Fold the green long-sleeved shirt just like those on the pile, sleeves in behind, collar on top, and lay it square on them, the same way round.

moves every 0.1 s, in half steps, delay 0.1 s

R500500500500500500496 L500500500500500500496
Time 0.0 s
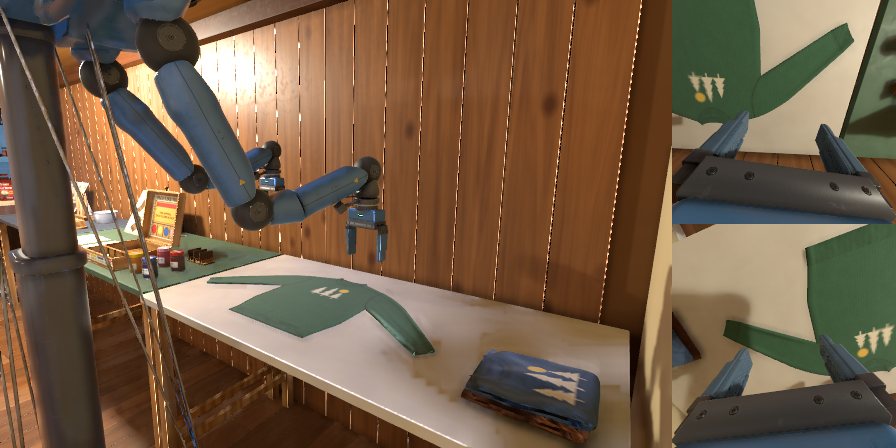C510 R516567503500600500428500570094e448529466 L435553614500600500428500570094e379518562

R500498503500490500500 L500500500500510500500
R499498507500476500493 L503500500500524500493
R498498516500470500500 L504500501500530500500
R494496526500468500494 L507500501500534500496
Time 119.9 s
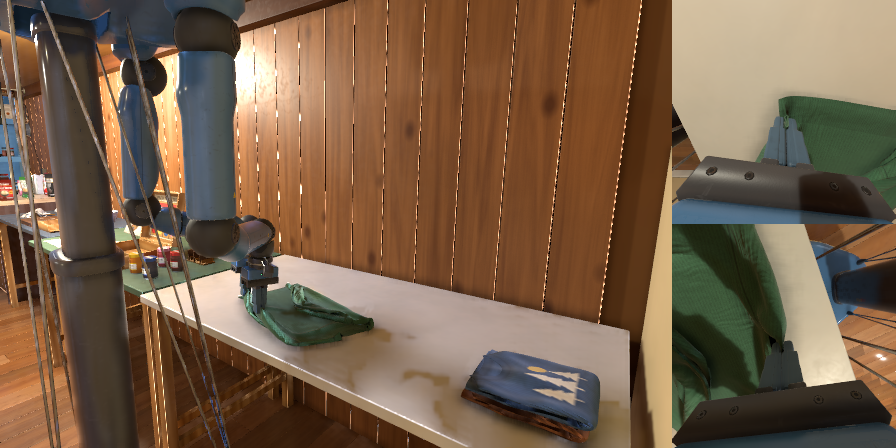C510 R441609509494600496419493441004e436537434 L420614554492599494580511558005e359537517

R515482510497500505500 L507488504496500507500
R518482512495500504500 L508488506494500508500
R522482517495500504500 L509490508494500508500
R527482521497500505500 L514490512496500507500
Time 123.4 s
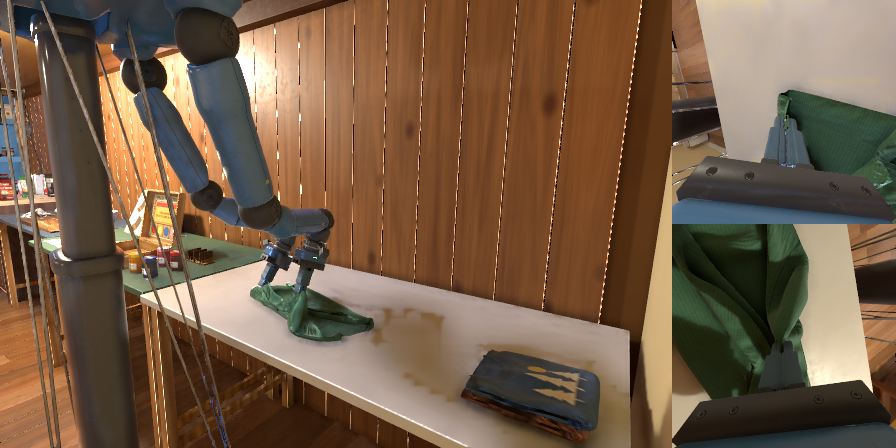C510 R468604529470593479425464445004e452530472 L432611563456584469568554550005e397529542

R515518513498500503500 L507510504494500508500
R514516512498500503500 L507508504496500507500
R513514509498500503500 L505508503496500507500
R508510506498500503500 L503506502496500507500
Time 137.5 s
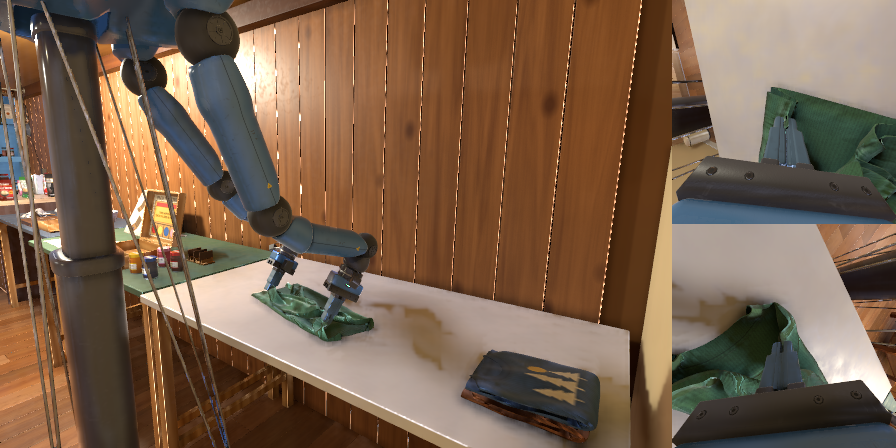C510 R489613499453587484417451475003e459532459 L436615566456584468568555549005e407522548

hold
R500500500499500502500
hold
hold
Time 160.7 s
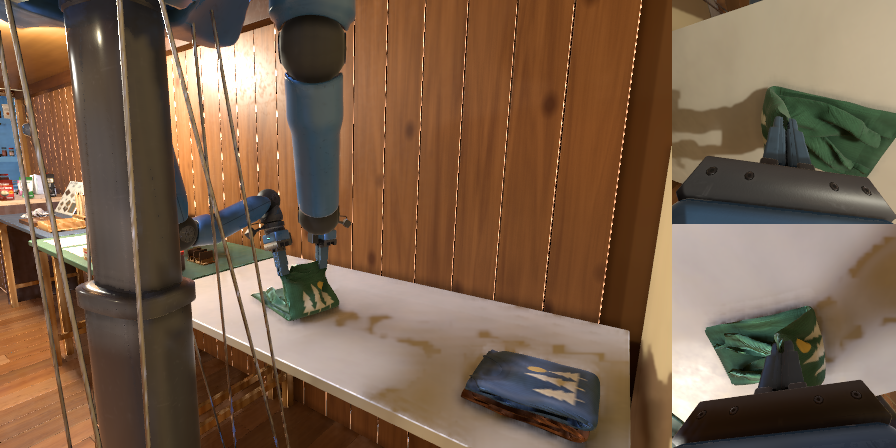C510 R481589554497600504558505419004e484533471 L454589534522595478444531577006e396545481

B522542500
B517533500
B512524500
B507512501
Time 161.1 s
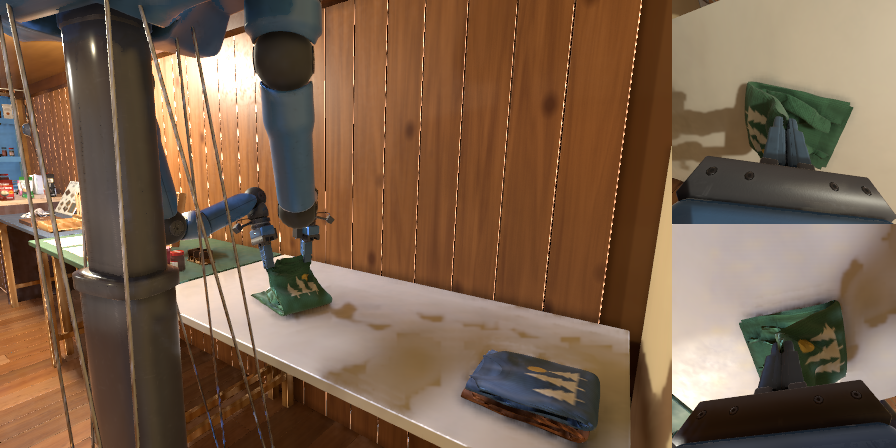C510 R468589571497600504558505419004e471532488 L440590551522595477444531577006e383545499

hold
hold
hold
hold
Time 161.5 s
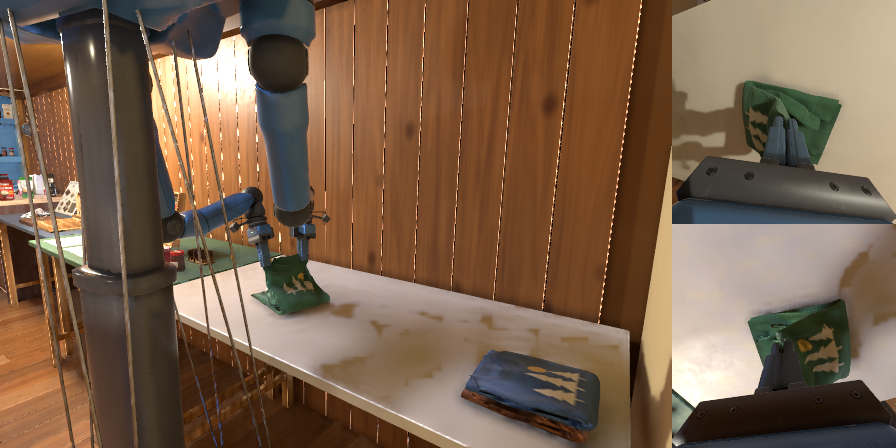C510 R466589574497600504559505419004e469532491 L438589554522595478444531577006e381545501

hold
hold
B500500500
hold
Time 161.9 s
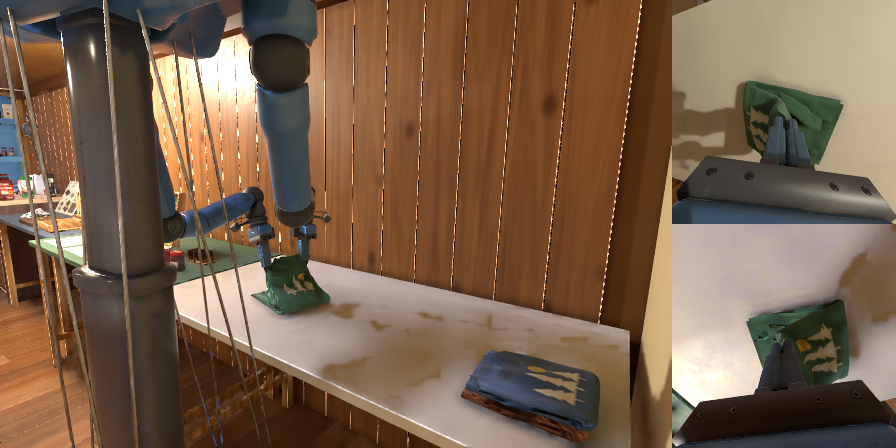C510 R466589574497600504559505419004e469533491 L438589554522595478444531577006e381545501

hold
hold
hold
hold
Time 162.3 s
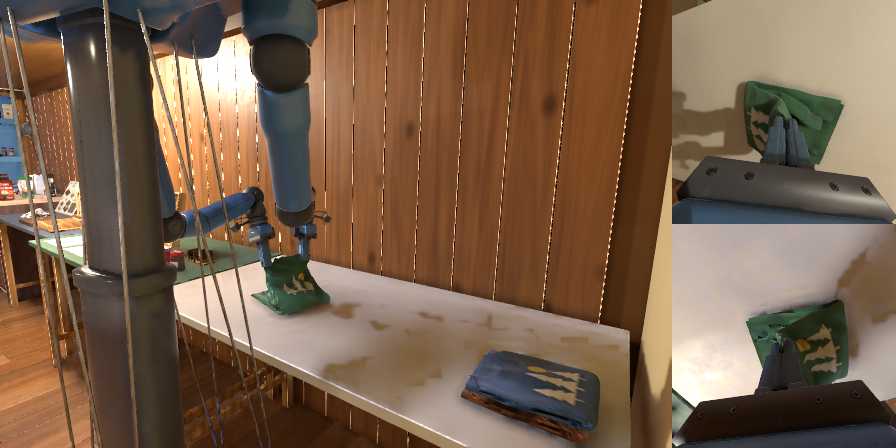C510 R467589573497600505558505419004e469533491 L439589553522595478444531577006e381545501

hold
hold
hold
hold
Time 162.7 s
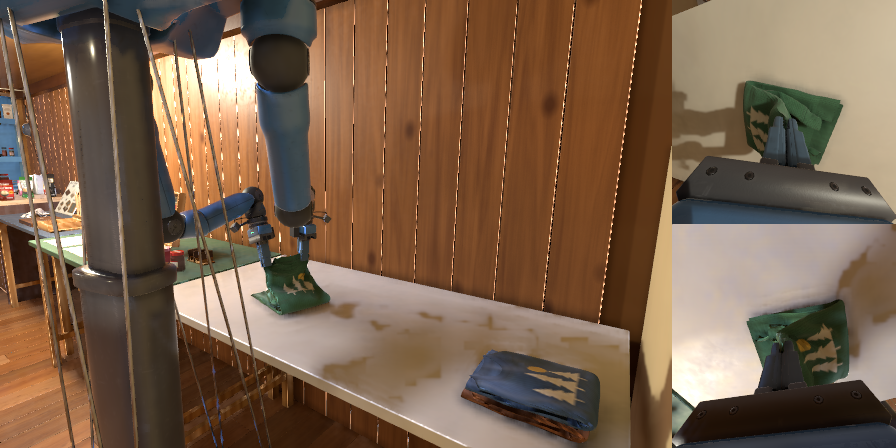C510 R466589574497600504559505419004e469533491 L438589554522595478444531577006e381545501

hold
hold
hold
hold
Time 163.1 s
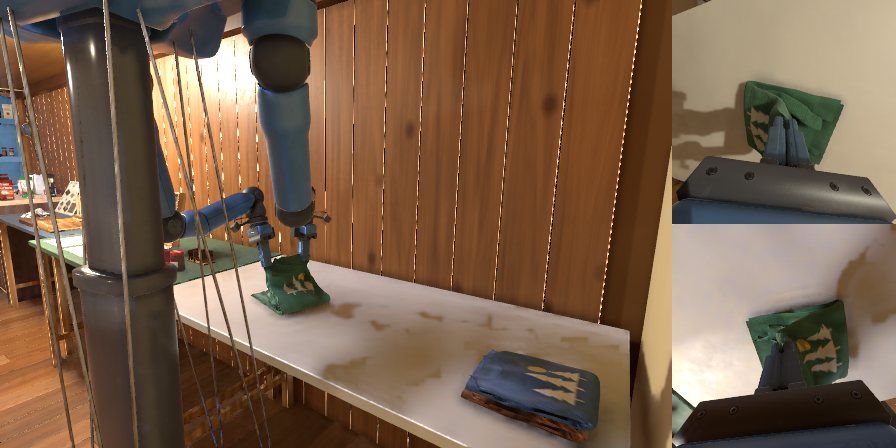C510 R467589573497600504559505419004e469533491 L439589553522595478444531577006e381545501

hold
hold
hold
hold
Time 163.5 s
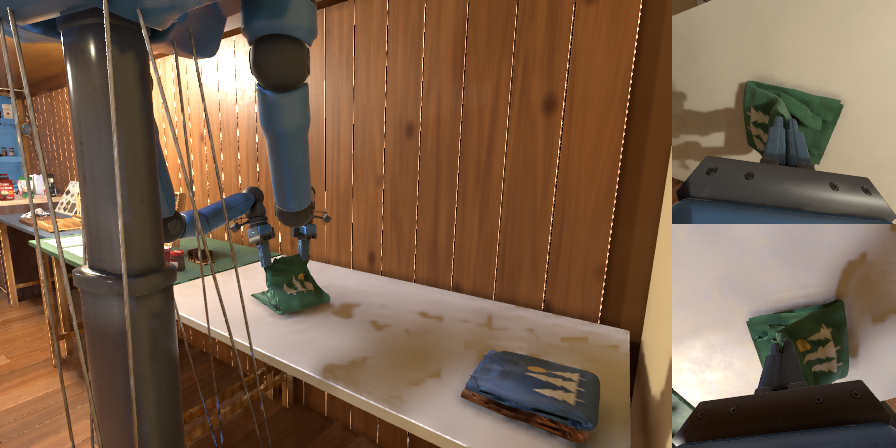C510 R467589573497600504559505419004e469533491 L439589553522595478444531577006e381545501

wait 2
R498500501499500498500 L498500501499500498500
R498502504496500498500 L498502504496500498500
R493504507496500498500 L493504507495500496500
R490506511496500498500 L490506511495500496500
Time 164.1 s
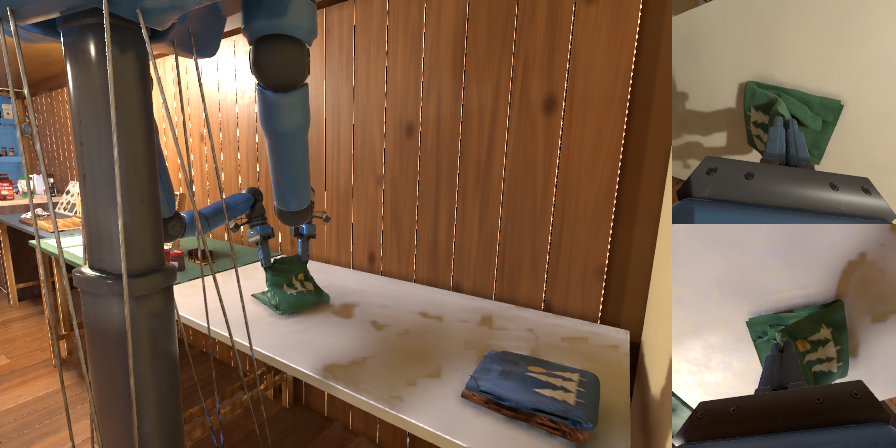C510 R466589574498600503559504419004e469532492 L438590554523595477445532577006e381545502

R490506514496500498500 L489508512495500496500
R490508514496500498500 L489508512495500496500
R490506514498500497500 L490506511495500496500
R490506511498500497500 L490504511496500498500
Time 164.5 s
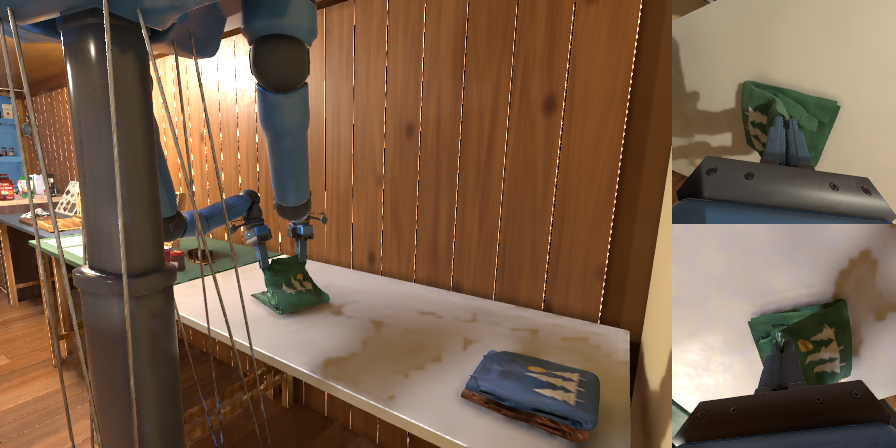C510 R464591576500600500559500419004e467528497 L436591556526593473446537575006e381545503

R492504510496500498500 L494504509496500498500
R496502505496500498500 L496502505496500498500
L497500502
hold
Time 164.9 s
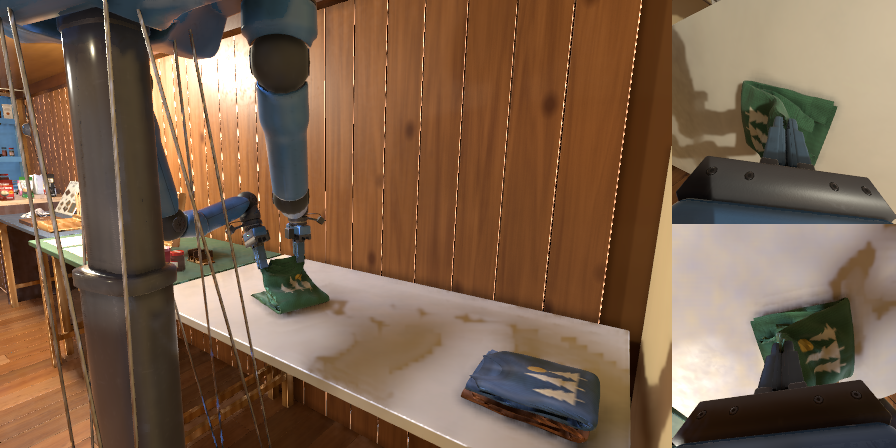C510 R462592579502600497558497419004e466525501 L435592558528591470446541574006e381544505

hold
hold
hold
L502500499
hold
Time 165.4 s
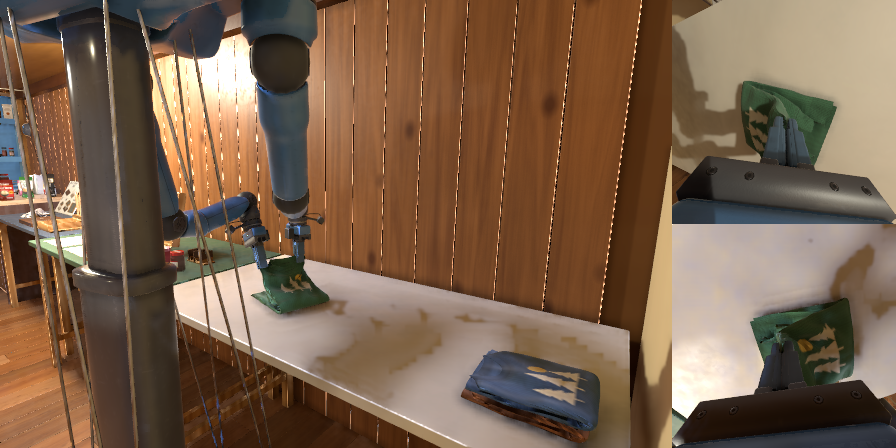C510 R462592578502600497559497419004e466525501 L434592558528591470446541574006e381544505

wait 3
R500504500 L500504500
R498518501e499514503 L500518500499500498500e499518498
R498534501e499532503 L500534500e499536498
R500544500e498542501 L499544498e499544498
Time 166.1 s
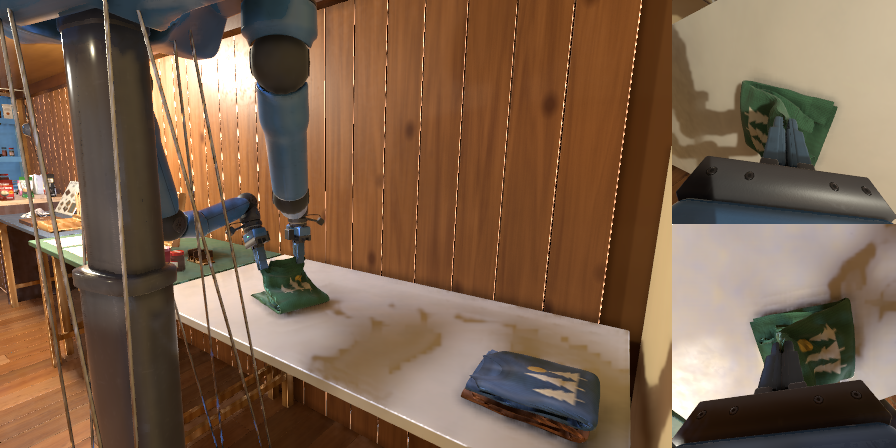C510 R462593579502600497559497419004e466526501 L435593558528591470447541574006e381546505

R500548500e499540503 L500548500e499542498
R500544500e499538503 L500544500e499540498
R500534500e500538500 L500534500e500540500
R500520500e499538498 L500520500e500536500
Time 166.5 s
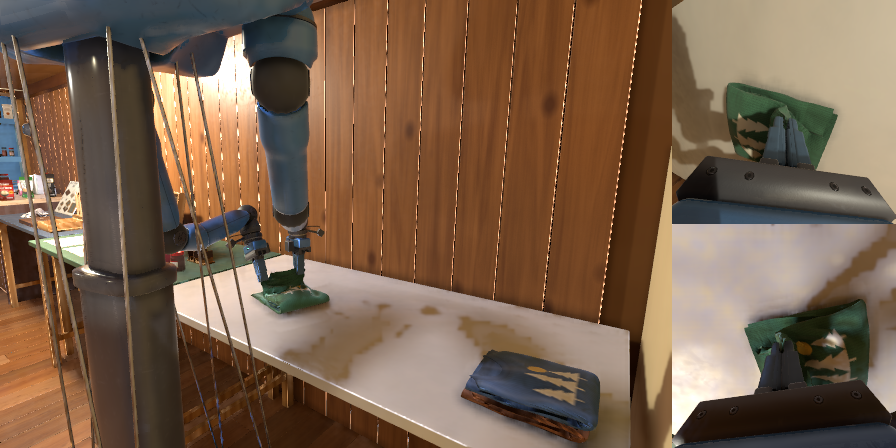C510 R462605579502600497558496419004e466535501 L435605558528591469447541574006e381555505

hold
R501500497
hold
hold
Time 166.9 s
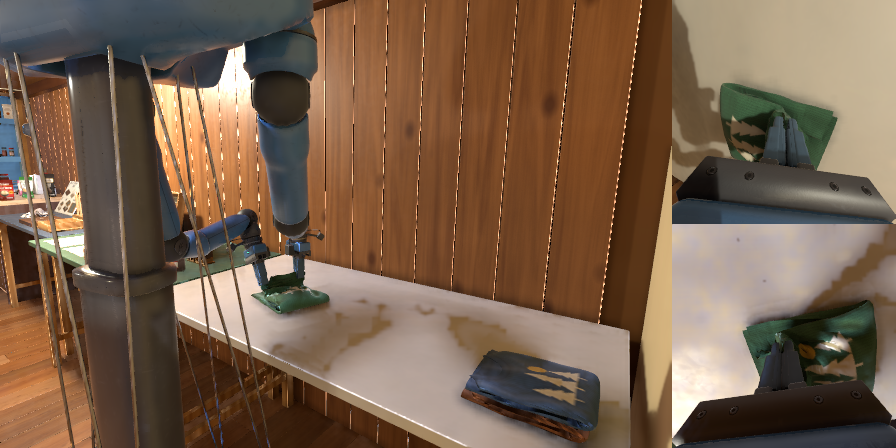C510 R462607579502600497559497419004e466540501 L435607558528591470447541574006e381559505

hold
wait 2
R500502500497500499500 L500502500499500498500
R498502501496500498500 L500502500496498498500
R498504504498500497500 L497504502495498496500
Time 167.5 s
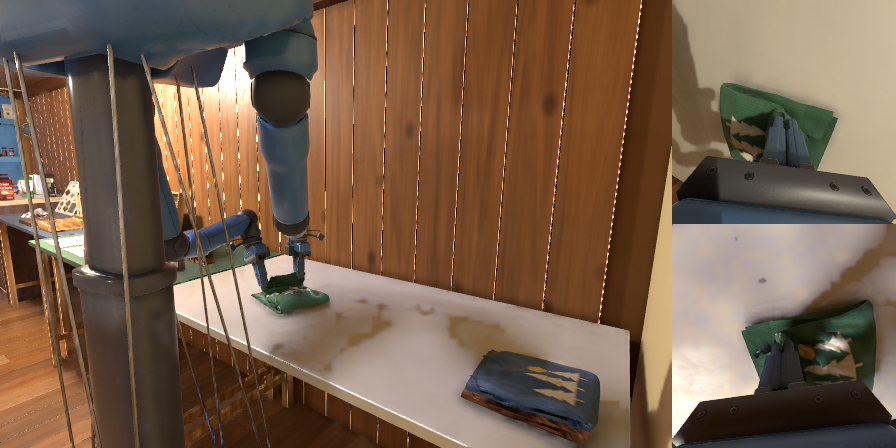C510 R462607578502600496558496419004e466540501 L435607558529591469447542574006e381559505

R496506505498498497500 L495506503494500494500
R494510506496498498500 L496508505492500495500
R494510506496500498500 L494510506493500497500
R495510508496500498500 L494510509495500496500
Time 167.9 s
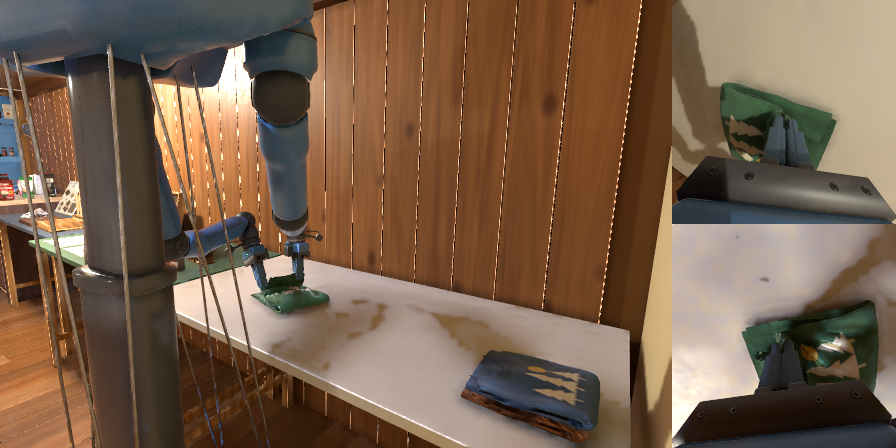C510 R462609580504600494559493420004e465537504 L434609559532588465448547571006e381559507

R495512508496500498500 L494512509495500496500
R495510508 L494512506495500496500
R494510506498500497500 L494510506495500496500
R496510505496500498500 L494508506495500496500
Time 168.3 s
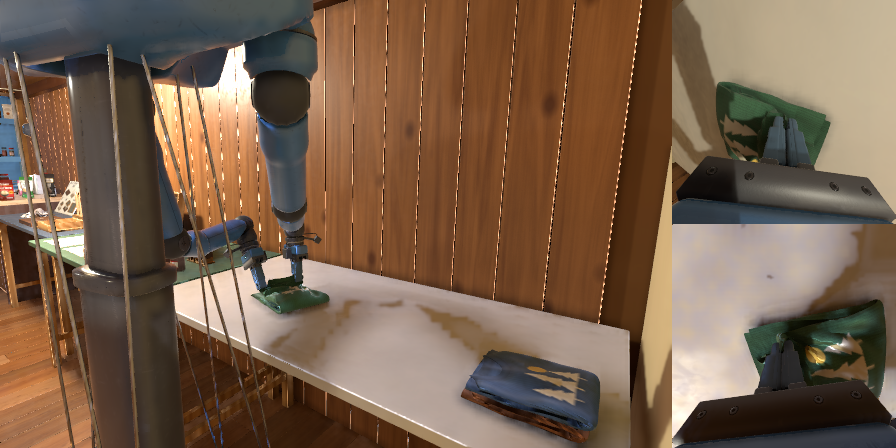C510 R460611581506599492559490420004e464532509 L433611561535586462449551569006e381558509

R496506505496500498500 L496506505495500496500
R498504504496500498500 L498504504495500496500
R498502501 L498502501495500496500
R498500501499500498500
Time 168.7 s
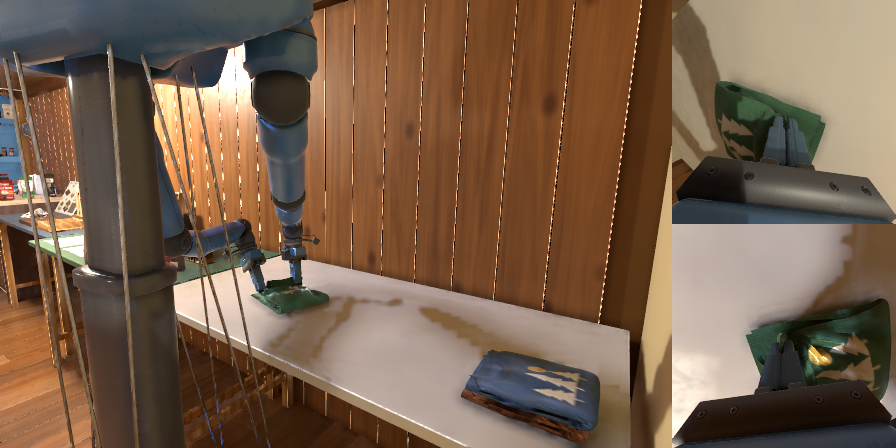C510 R460613582508599489558486420004e462524516 L432613562537583458451556567006e381558512

hold
hold
R501502497
hold
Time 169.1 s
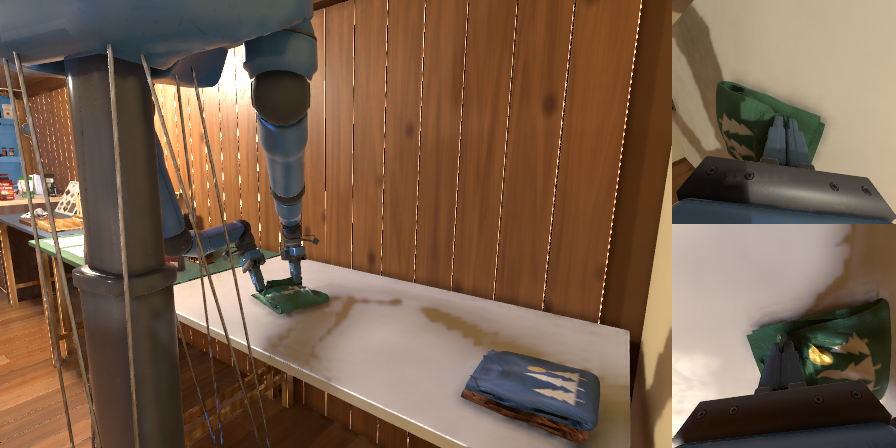C510 R459613582509599488558486420004e462521517 L432613562538582457452557566006e381558512

hold
L500500500
R501500497
L500500500
hold
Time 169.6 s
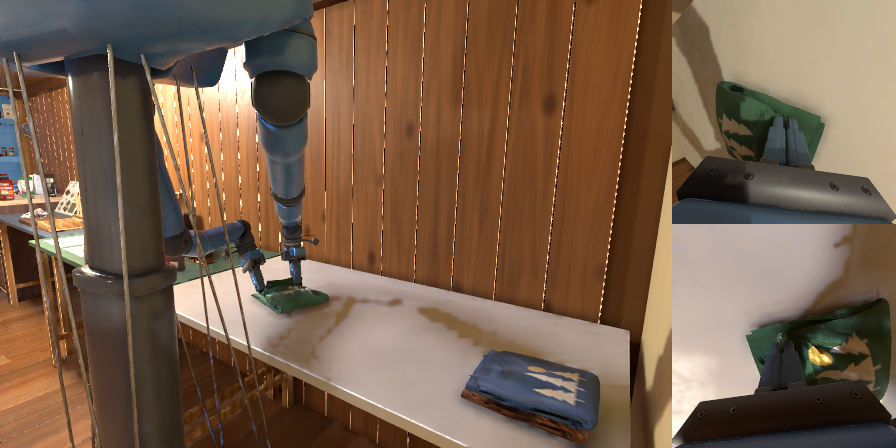C510 R459614582509599488558485420004e462522517 L432613562538582457452557566006e381558512

hold
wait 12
R502496499501500502500 L501496497502500503500
R504490495504500502500 L504490495507500507500
R509482488505500504500 L507484489510500508500
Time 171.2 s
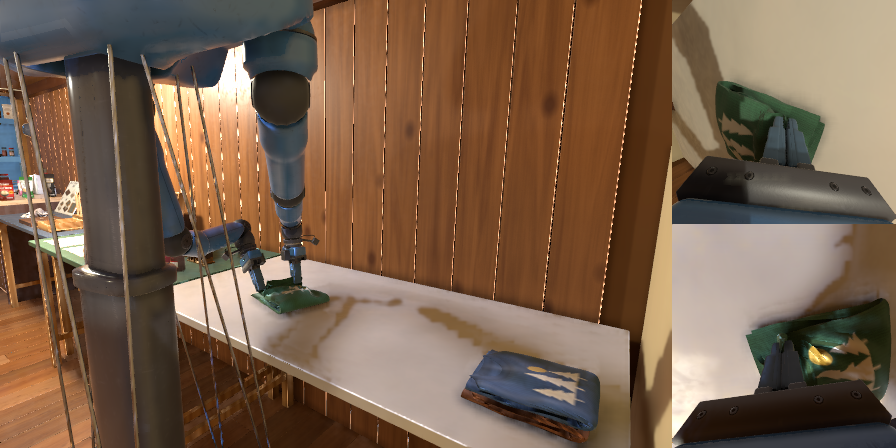C510 R460613582508599489558486420004e462524515 L432613562537583458451556567006e381558512

R511476484505500504500 L511476484509500506500
R513470480504500502500 L513470480509500506500
R517468478504500502500 L515468479509500506500
R518468477504500502500 L517468478509502506500
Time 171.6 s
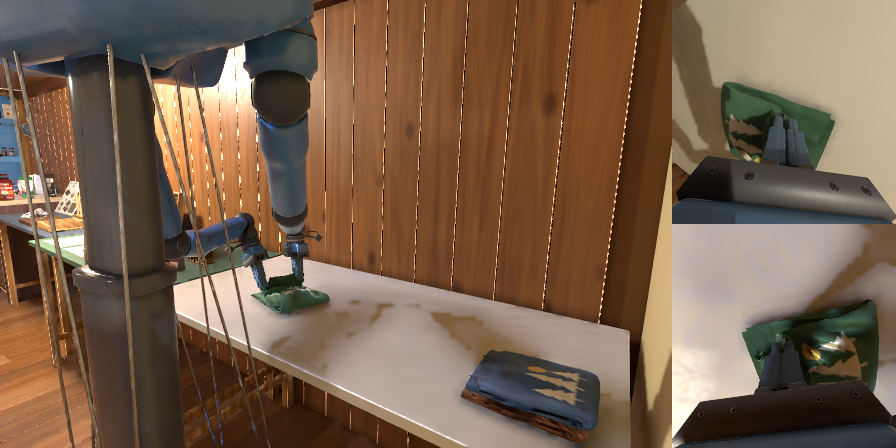C510 R462608579505600493559491419004e465536505 L434608559532588464448548571006e381559507

R518468477504500502500 L517470475509502506500
R517470475505500504500 L517474475509500506500
R517474475503500505500 L518476477509500506500
R517480475502500503500 L517478475509500506500
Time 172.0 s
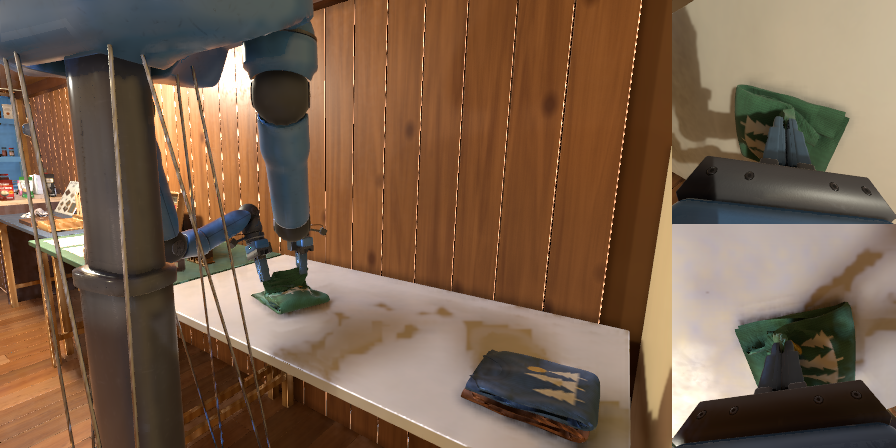C510 R466601574503600497559495419004e467544496 L438601554528591471446540574006e381560503

R519484474504500502500 L518482472509500506500
R521486470504500502500 L521486470509500506500
R522484467504500502500 L525484468508500505500
R524484466 L526484465508500505500
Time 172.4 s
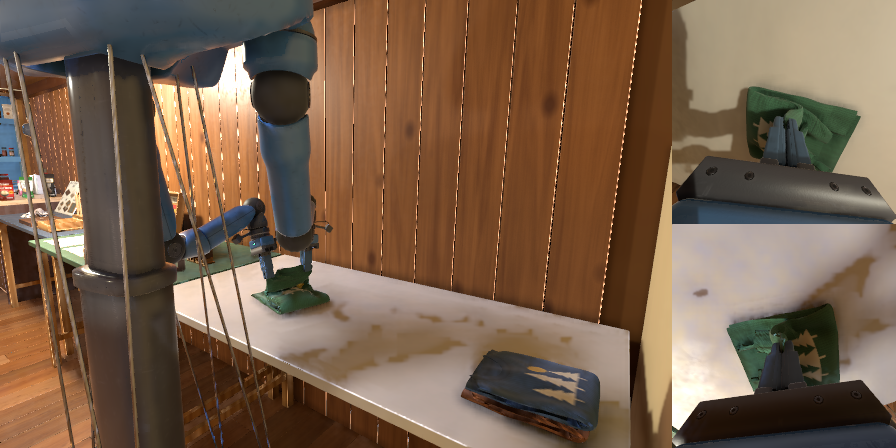C510 R470597568500600499559499419004e470549489 L442597548523595477444532577006e381560499

R525488468502500503500 L524486466507500507500
R520490471504500502500 L521490470507500507500
R517492475504500502500 L517492475509500506500
R513492483504500502500 L511492484509500506500
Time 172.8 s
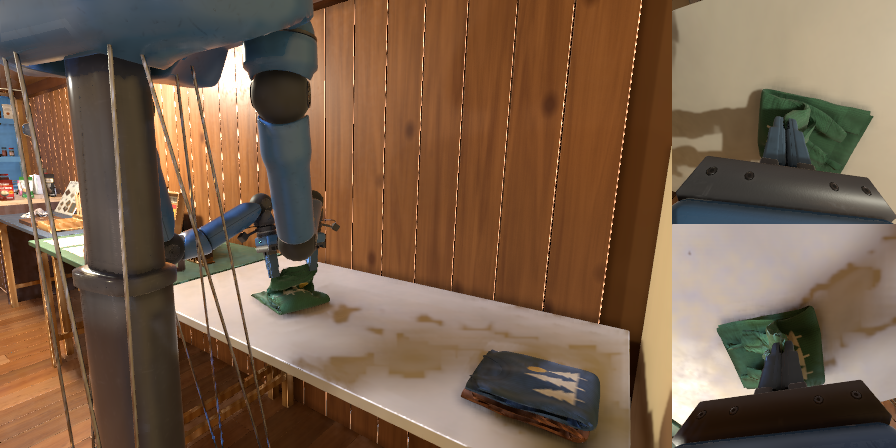C510 R475594561499600502559503419004e472553482 L447594540518597483443524578006e382561497

R507494489 L508494490508500505500
R504498495501500502500 L504498495
hold
L500500500500500500500
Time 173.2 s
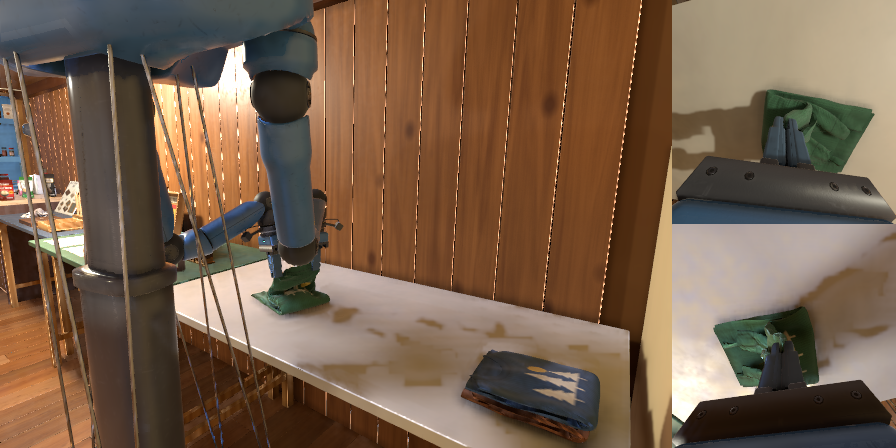C510 R477593558497600504559505419004e473554479 L449593538515598488442518579006e382561496

hold
hold
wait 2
R500494500 L498494501
R500480500e499482498 L498480501e500482500
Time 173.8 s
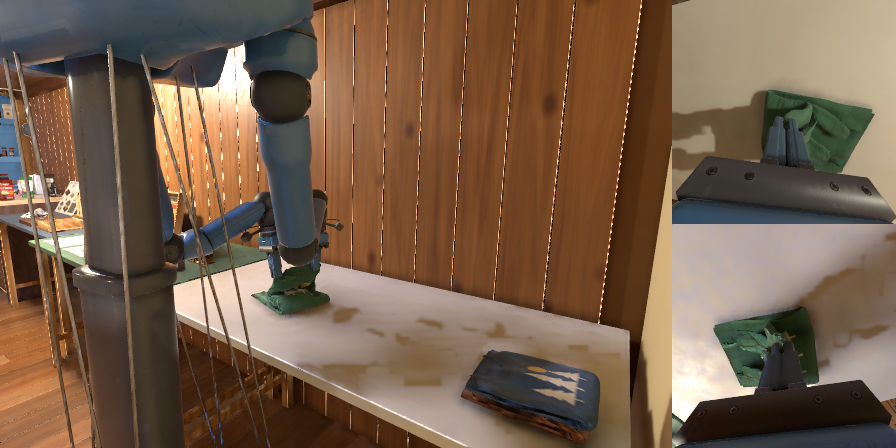C510 R477593558497600504559505419004e473554479 L449593538515598488442518579006e382561496

R500464500e499464498 L500462500e500464500
R499452498e500456500 L502452499e500456500
R499448498e500458500 L499450498501500502500e503458501
R500454500e500460500 L499454498e500460500
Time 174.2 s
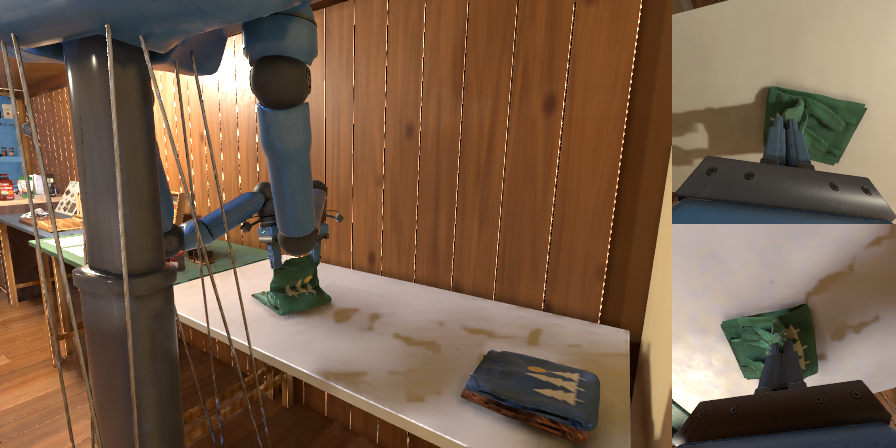C510 R477584558497600504559505419004e473548479 L449585538515598488442518579006e383554496

R500462500e499460498 L500460500e499460498
R500472500e500462496 L500472500e496460498
R500486500e500476496 Le495476496
hold
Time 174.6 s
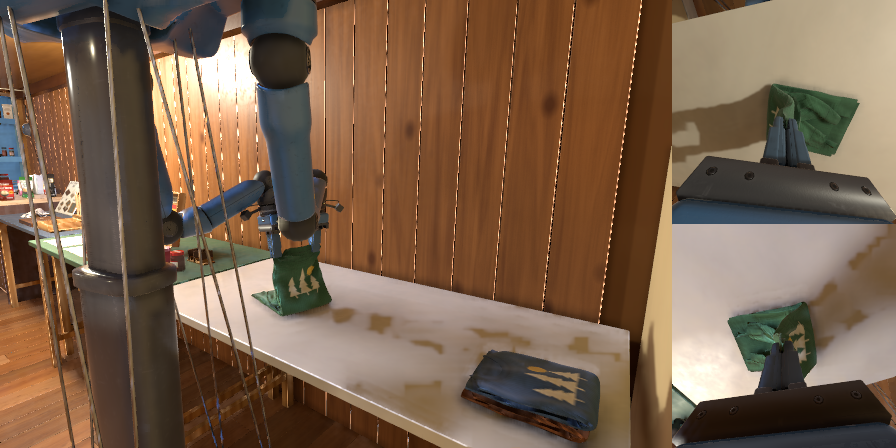C510 R477577558497600504559505419004e473539479 L449577538514598489442517579006e383545496

hold
hold
hold
hold
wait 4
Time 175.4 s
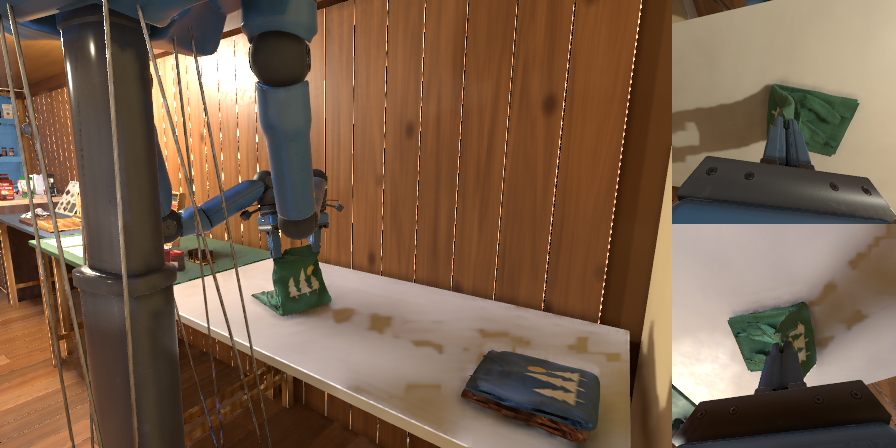C510 R477577558497600504559505419004e473538478 L449577538514598489442517579006e382544496

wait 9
R498502501 L498502501498500497500
R496508505 L496506505494500494500
R492514510499500498500 L492512510492500495500
R488518515 L490518514492500495500
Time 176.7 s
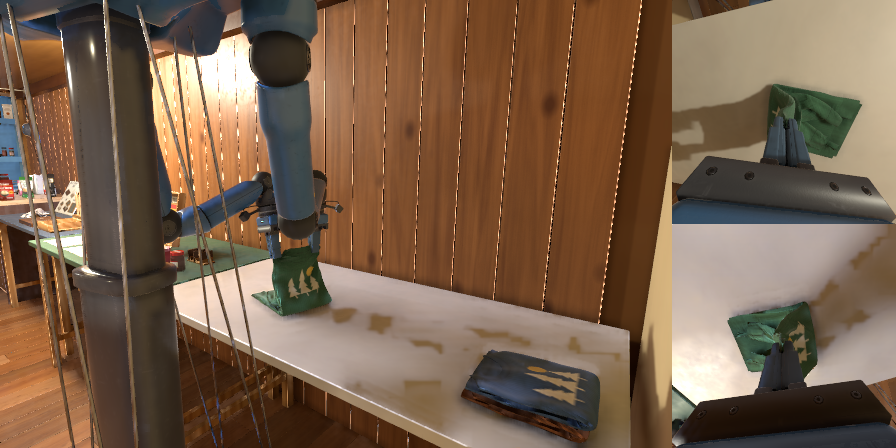C510 R477578559497600504559505419004e472538479 L449578539517598486442521579006e382544496

R487522517499500498500 L487524517494500494500
R487524520499500498500 L486526518494500494500
R486526518 L485526521494500494500
R486524518499500498500 L486524518492500495500
